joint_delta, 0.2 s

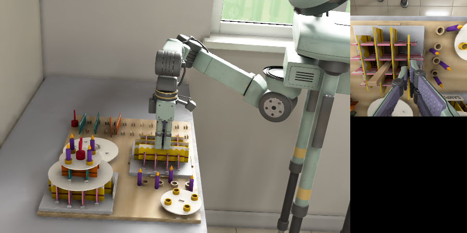R joints 15 107 -74 108 -68 99 -95, 554 298 906, 0 0 -100, -21 98 0, 2. Torso joints 544. Camera 336 1499 1570, 14 -89 -43, -98 -19 7

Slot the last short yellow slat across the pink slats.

R500495494504495495501498
